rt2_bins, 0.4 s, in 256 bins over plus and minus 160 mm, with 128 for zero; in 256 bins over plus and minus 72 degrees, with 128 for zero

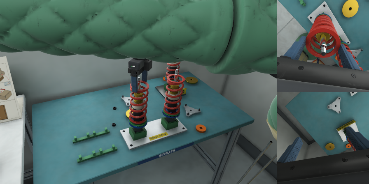R 627 -73 381, 0 0 -100, 25 97 0, 106. L 540 369 307, -1 -1 -100, 71 -70 0, 77. Camera -136 605 744, 79 -27 -55, -31 -95 2

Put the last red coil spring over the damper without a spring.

0 128 128 128 128 128 128 10 128 128 121 128 128 128 96
